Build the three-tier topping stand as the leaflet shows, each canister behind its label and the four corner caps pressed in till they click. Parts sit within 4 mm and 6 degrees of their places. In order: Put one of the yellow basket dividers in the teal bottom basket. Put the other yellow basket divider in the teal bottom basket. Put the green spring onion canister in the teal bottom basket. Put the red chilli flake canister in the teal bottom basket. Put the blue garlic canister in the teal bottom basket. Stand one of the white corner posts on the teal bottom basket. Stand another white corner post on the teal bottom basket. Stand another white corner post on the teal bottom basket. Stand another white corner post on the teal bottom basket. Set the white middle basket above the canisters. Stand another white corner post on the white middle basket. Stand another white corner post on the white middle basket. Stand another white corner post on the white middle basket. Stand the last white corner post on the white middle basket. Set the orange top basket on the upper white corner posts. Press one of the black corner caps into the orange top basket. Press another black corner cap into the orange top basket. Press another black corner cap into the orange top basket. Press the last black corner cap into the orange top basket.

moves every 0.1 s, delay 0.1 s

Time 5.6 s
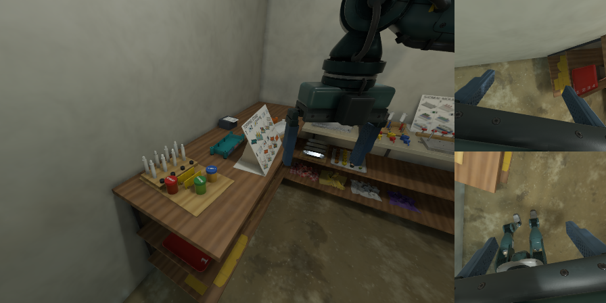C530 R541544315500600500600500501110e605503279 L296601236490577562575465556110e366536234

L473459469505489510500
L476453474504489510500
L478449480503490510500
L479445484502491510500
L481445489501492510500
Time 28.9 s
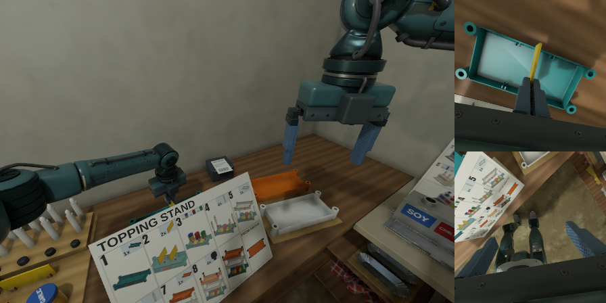C530 R541544315501600500600499501110e605502279 L451624370490599513579500561003e414554303

L517514512501508500500
L508517506
L502512503
hold
hold
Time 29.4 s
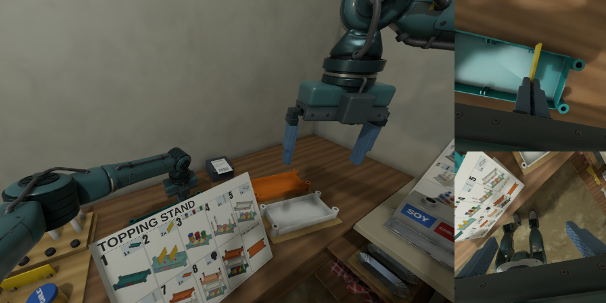C530 R541544315501600500600499501110e605502279 L456630374491598515583500556003e421558305

hold
L498502497502500497500
L497504494504500495500
L497504493504500494500
L498503494504500493500
L498506495505499491500
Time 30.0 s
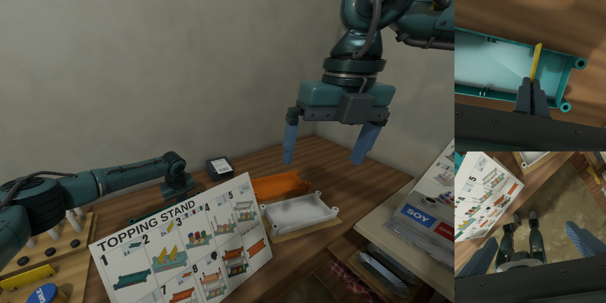C530 R541544315501600500600499501110e605502279 L455631372498598520583491555003e412559301

L498507497506500490500
L498508498503500494500
L499508499500500498500
L501509498
L502510497
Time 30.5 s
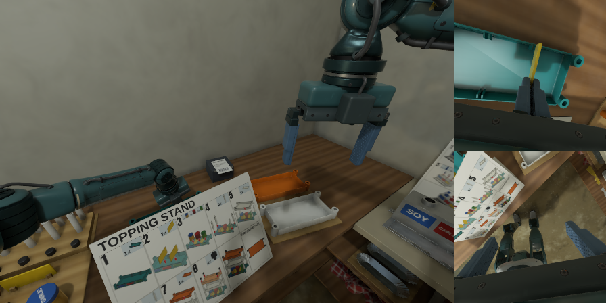C530 R541544315500600500600500501110e605503279 L454633371508596528581478554003e406561298

L501510498
L499511499
L498512498
L497512497498500501500
L498513498495500505500
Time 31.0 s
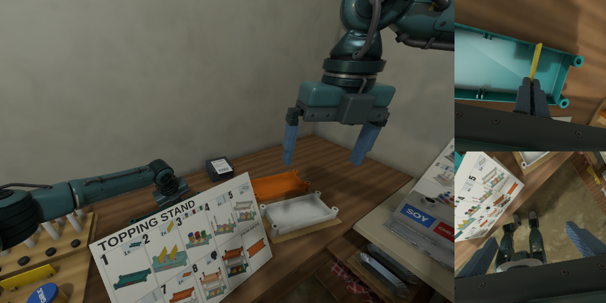C530 R541544315500600500600500501110e605503279 L454633371508596528581477554003e405561298

L500513499492500510500
L502514500491500512500
L502515500491500511500
L500516499494500507500
hold
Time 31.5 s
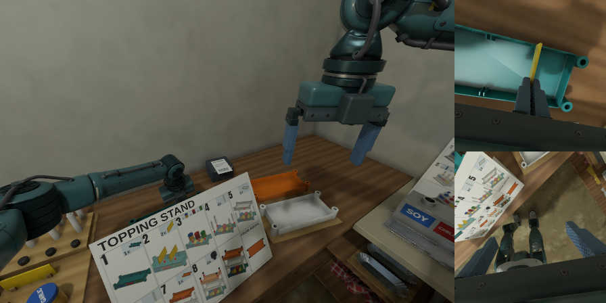C530 R541544315500600500600500501110e605503279 L455633372494598518583495556003e416560304

hold
hold
L498509497e503500502
L498503497
L498498498
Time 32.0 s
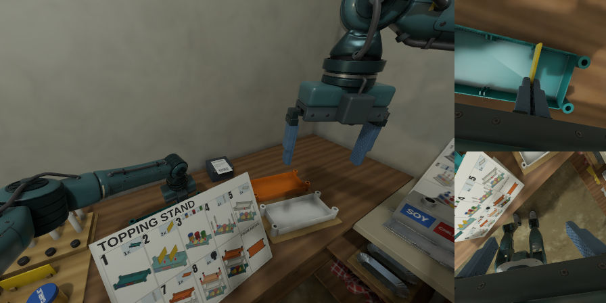C530 R541544315501600500600500501110e605502279 L455633371493598518583496556003e416559303

L498493499
L500493500
hold
hold
hold
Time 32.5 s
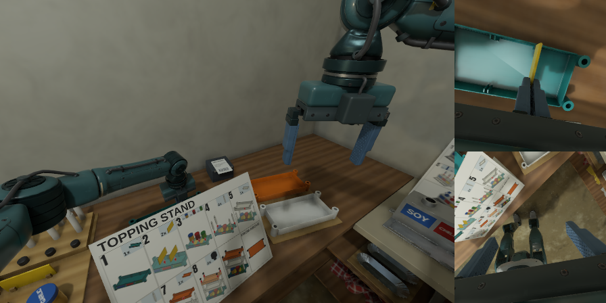C530 R541544315501600500600499501110e605502279 L455631371493598516583497556003e416558303

L500499500501500498500
L500498499502499496500
L500498499503499495500
L501500499503500495500
L500504499504500493500
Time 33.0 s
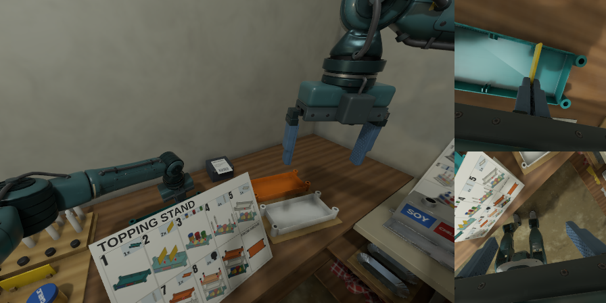C530 R541544315501600500600499501110e605502279 L455630370499598520582489556003e411559301

L498507499506500491500
L498507499504500493500
L500505499
L502503498
L502502498
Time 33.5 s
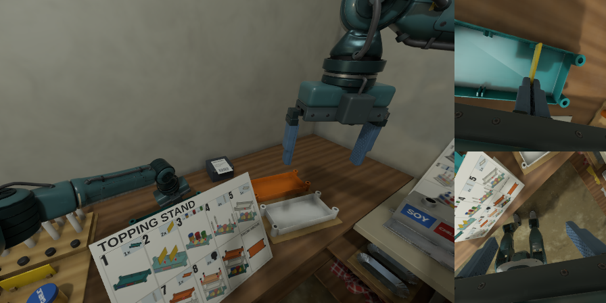C530 R541544315500600500600500501110e605503279 L455633370508596526581479555003e406561298

L500502499
L499503501
L497503499
L496504498
L498504499497500505500
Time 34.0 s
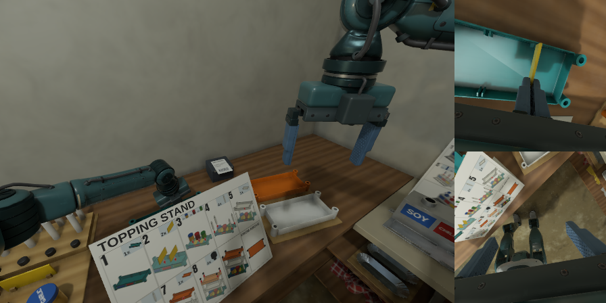C530 R541544315501600500600499501110e605503279 L454633370508596526581478555003e406561298

L501504501494500510500
L503502503493500512500
L503502503494500510500
L503501502496500505500
hold
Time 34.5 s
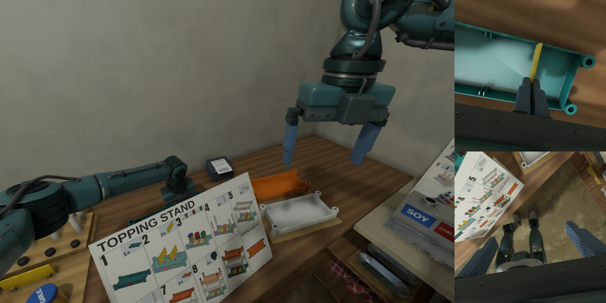C530 R541544315501600500600499501110e605502279 L455635370492599515583498556003e417561303

hold
L500500500
L500501500
L501505500
L501509500500500501500
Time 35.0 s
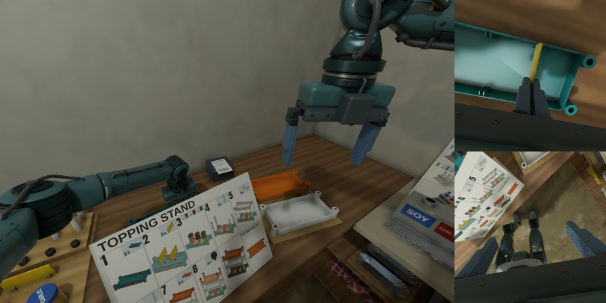C530 R541544315501600500600499501110e605502279 L456636370493599515583498556003e418561303

L501511500e506502502
L501510500500500501512
L501506500
hold
hold
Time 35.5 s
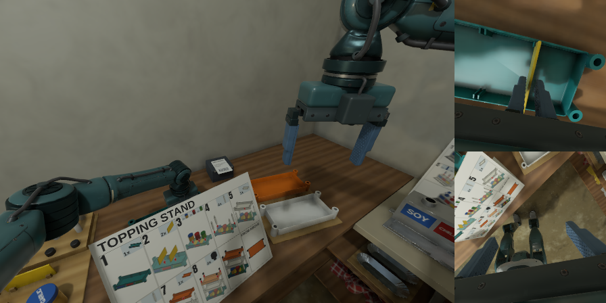C530 R541544315501600500600499501110e605502279 L456640370491599515583499556015e420562304

L500498500500500500509
L500488500
L498477500500499500507
L491473495500496499500
L482476490500492499500
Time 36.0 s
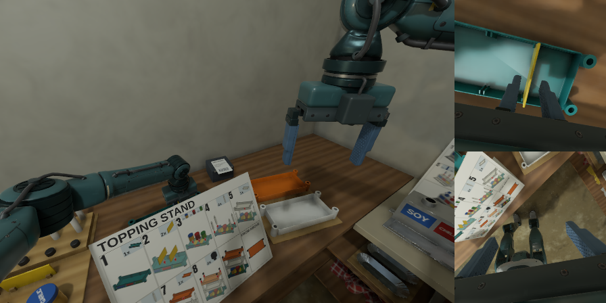C530 R541544315500600500600500501110e605503279 L455633370491599515582499557030e418560304

L469486483499487498500
L460495478499484498500e462493482
L455499475499482498500e461495478
L456499474499481498500e462496474
L456500474499481498500e465496473
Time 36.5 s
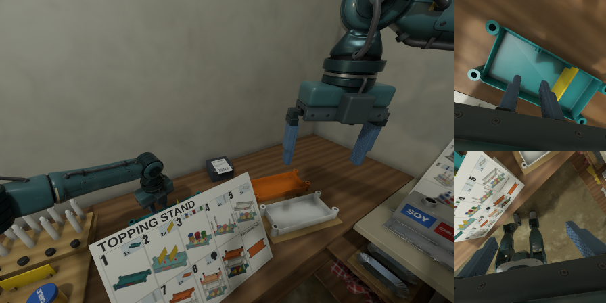C530 R541544315500600500600500501110e605503279 L434628358491599511560497580030e396555292

L456500475499482498500e467496471
L456500475499482497500e470496471
L456499475499481497500
L455499475499481498500
L456499475498482498500
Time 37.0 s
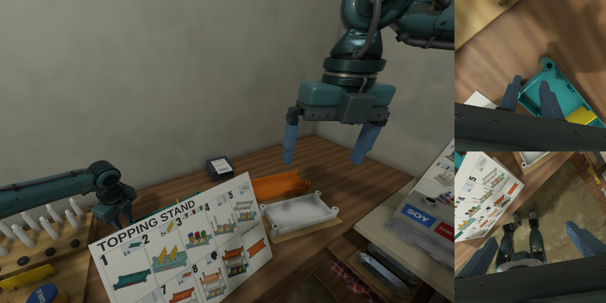C530 R541544315500600500600500501110e605502279 L410627344493599507529495596030e380553276

L456499475498482498500
L456499475499482498500
L456499475499481498500
L457499475499481498500
L456499475499482498500
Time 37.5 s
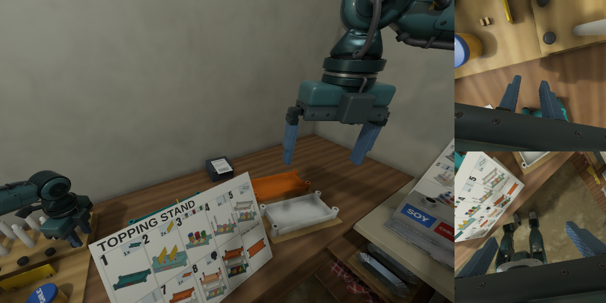C530 R541544315500600500600500501110e605502279 L386626330495600503493497600030e371550258

L456499475499482498500
L457499475499482498500
L457500476499482498500
L464502480500484498500
L473506485500487499500
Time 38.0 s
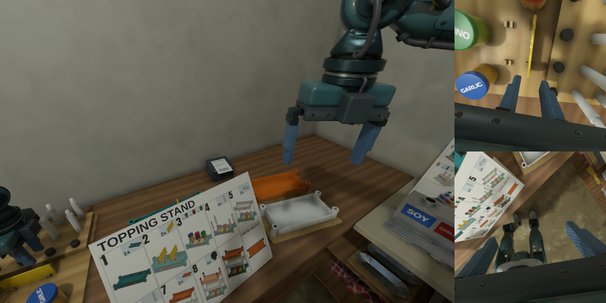C530 R541544315500600500600500501110e605502279 L363626316499600501461499592030e367548245

L484512491499493499500
L492517496
L497513499
hold
hold
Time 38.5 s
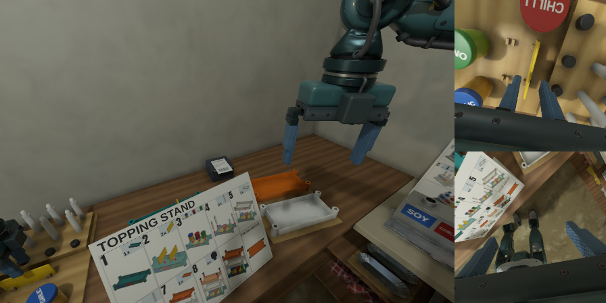C530 R541544315501600500600499501110e605502279 L358632314500600500455500589030e367548245

hold
L499507499
L497514498500500500485
L497520498
L498522499e502502508
L499520499
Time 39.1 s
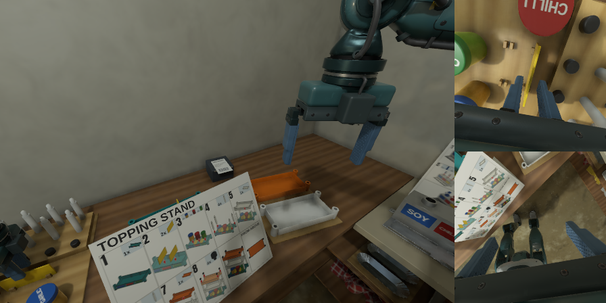C530 R541544315501600500600499501110e605502279 L357639313500600500455500589016e368550248

L500514501
L500508499
hold
hold
L500500500501500500485
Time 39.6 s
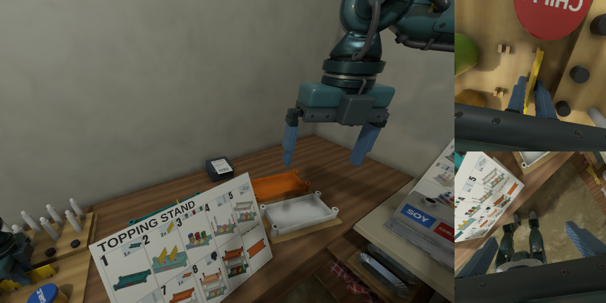C530 R541544315501600500600499501110e605503279 L357644313500600500455500589015e368551249

hold
hold
hold
hold
hold
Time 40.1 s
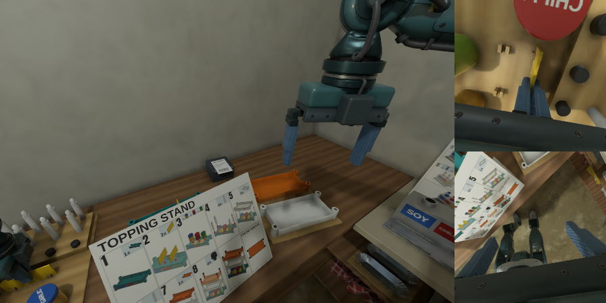C530 R541544315501600500600499501110e605503279 L357644313500600501455499589003e368551249

L500498500
L500488500
L502478501500501500500
L509474505500504500500
L518475511499509500500
L526481516499514500500
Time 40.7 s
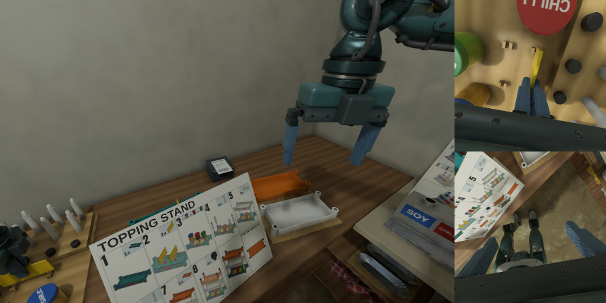C530 R541544315501600500600499501110e605503279 L359635315500600501459499591003e367549247

L533486519500517500500
L536489520500518500500
L536491521500518500500
L536492521500518500500
L536493521500518500500
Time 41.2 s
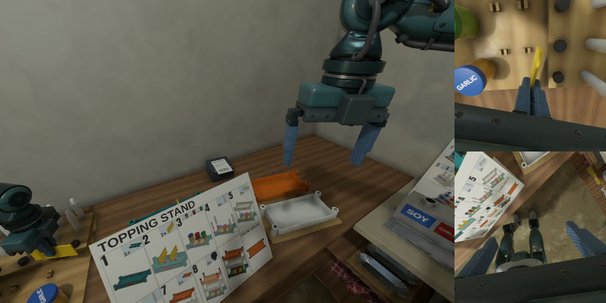C530 R541544315501600500600499501110e605503279 L377628325500600500491500600003e370550255

L536493521500518500500e509500525
L536494521500518500500
L536496521500518500500
L536498520500518500500
L536498521500518500500
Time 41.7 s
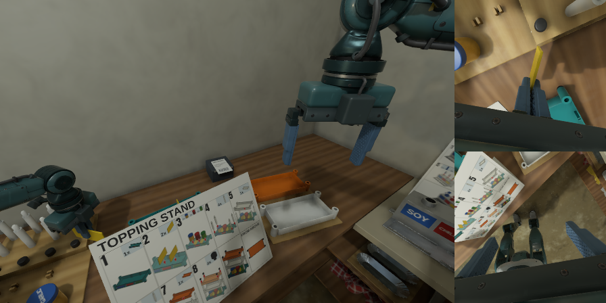C530 R541544315501600500600499501110e605503279 L397625337499600500525500597003e375551269

L537498521500518500500
L537500521500518500500
L535501521500518500500
L536502520500518500500e523501527
L536503520500518500500
